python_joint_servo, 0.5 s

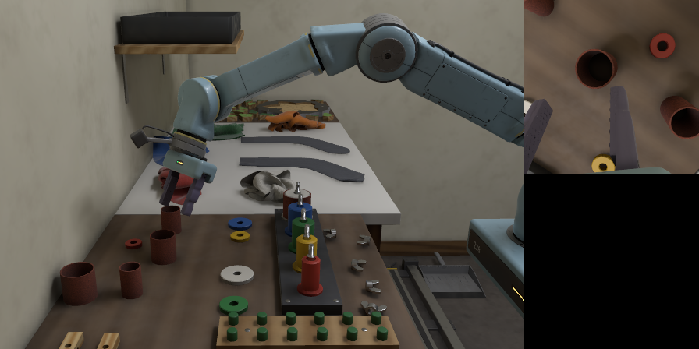R joints -2 57 -12 58 24 60 97, 797 32 103, 35 33 -87, 68 -73 -1, 56. Torso joints 466. Base. Camera 635 910 444, -1 -95 -32, -100 1 0
arm.servo_j([-0.042, 0.993, -0.210, 1.012, 0.425, 1.048, 1.691])
arm.gripper.move(0.056)
torso.move(0.466)
base.move(0.000, 0.000, 0.000)

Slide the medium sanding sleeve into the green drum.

arm.servo_j([-0.095, 1.089, -0.286, 0.876, 0.406, 1.057, 1.859])
